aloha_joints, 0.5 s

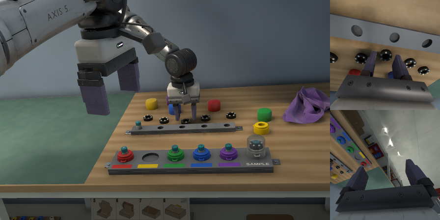R joints 79 11 -83 101 80 -97 89, 446 50 292, 0 0 -100, 0 -100 0, 94. L joints 15 70 -46 93 67 -63 -55, 377 512 30, 0 0 -100, -96 -27 0, 42. Torso joints 461. Base. Camera 772 -411 500, -41 82 -41, 91 40 -11
[0.263, 1.228, -0.804, 1.629, 1.163, -1.100, -0.957, 0.44, 1.376, 0.186, -1.441, 1.756, 1.399, -1.696, 1.547, 1.00, 0.461, 0.000, 0.000, 0.000]

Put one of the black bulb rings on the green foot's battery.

[0.257, 1.199, -0.813, 1.600, 1.143, -1.084, -0.960, 0.44, 1.376, 0.186, -1.441, 1.756, 1.399, -1.696, 1.547, 1.00, 0.461, 0.000, 0.000, 0.000]
